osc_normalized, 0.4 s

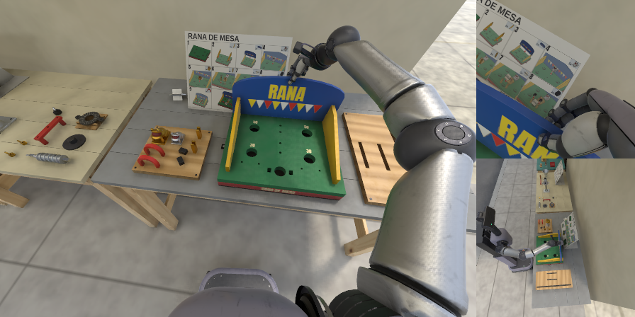R 703 -153 171, 5 40 -92, 99 -11 0, 7, tips 12 28 105, 20 48 105, 5 48 106, -9 37 47. Base. Camera 125 1 527, 58 2 -82, 3 -100 0

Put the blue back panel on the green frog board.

[-0.002, 0.002, -0.047, 0.000, 0.000, 0.000, 1.00, 0.000, 0.000, 0.000, 0.000, 0.000, 0.000, 0.000, 0.000, 0.000, 0.000, 0.000, 0.000, 0.000, 0.000, 0.000]
